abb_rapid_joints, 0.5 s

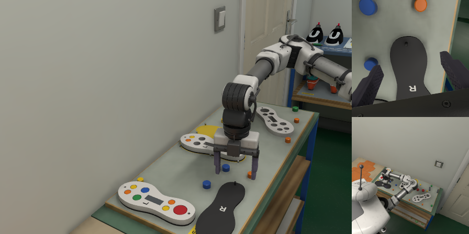R joints 7 103 -88 124 -78 85 -12, 463 328 83, 0 -1 -100, -78 -62 0, 87. Torso joints 571. Base. Camera -97 833 623, 78 -45 -44, -53 -85 -5
MoveAbsJ [7.0,102.7,-87.7,123.8,-78.0,85.1,-11.8], vmax, fine, tool0;
g_MoveTo 86.9;
Set_torso [570.9];
Set_base [0.0,0.0,0.0];

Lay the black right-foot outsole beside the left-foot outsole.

MoveAbsJ [-7.7,102.0,-90.5,114.9,-79.5,84.5,-0.1], vmax, fine, tool0;
Set_base [-0.1,-0.3,0.0];
